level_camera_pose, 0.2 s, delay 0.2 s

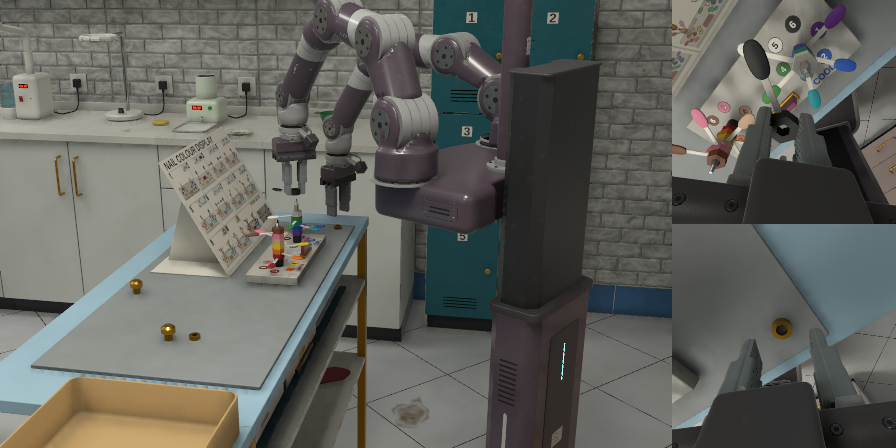R 1 636 2092, -1 100 1, 61 0 79, 44. L -102 520 1877, -1 100 0, 94 1 34, 23. Base. Camera 698, 0 31 95, 100 1 0
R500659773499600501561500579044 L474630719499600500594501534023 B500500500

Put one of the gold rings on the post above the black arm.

L476633730500600500595500531017
